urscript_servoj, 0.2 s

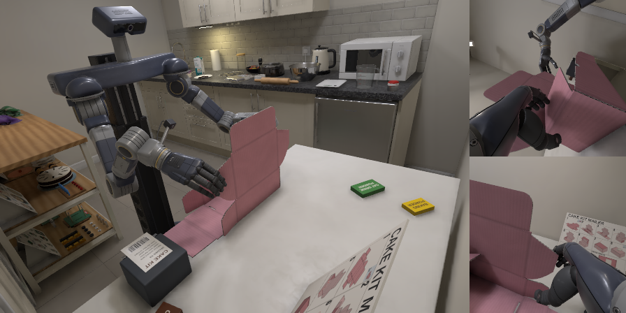R joints 14 45 -7 85 32 -73 8, 659 -174 161, 29 46 -84, 95 -3 31, 63, tips 15 8 124, 21 85 126, 4 86 125, -12 86 122, -27 88 109. L joints 38 47 -50 69 107 -57 -101, 633 102 98, 60 -49 -63, 3 80 -59, 65, tips 15 -7 124, 21 -87 125, 4 -86 125, -12 -87 122, -28 -89 109. Torso joints 553. Base. Camera 1133 -573 546, -62 65 -45, 76 64 -11
servoj([0.2489, 0.7859, -0.1225, 1.4852, 0.5618, -1.2814, 0.1416]) # right
rq_move(89) # right
set_thumb([0.015, 0.008, 0.124]) # right
set_index([0.021, 0.085, 0.126]) # right
set_middle([0.004, 0.086, 0.125]) # right
set_ring([-0.012, 0.086, 0.122]) # right
set_little([-0.027, 0.088, 0.109]) # right
servoj([0.6707, 0.8152, -0.8718, 1.2011, 1.8653, -0.9953, -1.7696]) # left
rq_move(83) # left
set_thumb([0.015, -0.007, 0.124]) # left
set_index([0.021, -0.087, 0.125]) # left
set_middle([0.004, -0.086, 0.125]) # left
set_ring([-0.012, -0.087, 0.122]) # left
set_little([-0.028, -0.089, 0.109]) # left
set_torso([0.553])
set_base([0.000, 0.000, 0.0000])

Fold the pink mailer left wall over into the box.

servoj([0.2490, 0.7860, -0.1223, 1.4841, 0.5623, -1.2805, 0.1408]) # right
set_thumb([0.015, 0.009, 0.124]) # right
set_index([0.021, 0.086, 0.126]) # right
set_little([-0.027, 0.089, 0.109]) # right
servoj([0.6622, 0.8364, -0.9157, 1.2221, 1.7852, -0.9663, -1.7250]) # left
rq_move(111) # left
set_thumb([0.015, -0.013, 0.124]) # left
set_index([0.021, -0.080, 0.125]) # left
set_middle([0.004, -0.081, 0.125]) # left
set_ring([-0.012, -0.083, 0.122]) # left
set_little([-0.028, -0.086, 0.109]) # left
